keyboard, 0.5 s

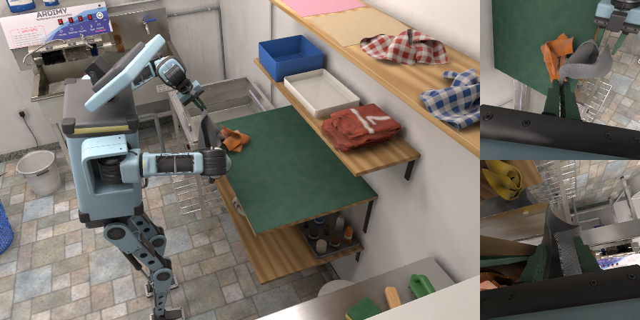R -219 1209 1473, -24 57 79, -95 1 -30, 45. L -221 956 1547, 46 88 14, -83 48 -30, 4. Base. Camera 2092, -3 64 77, 100 5 0

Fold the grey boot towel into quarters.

R> a1 f2 w4 x19 L> x4
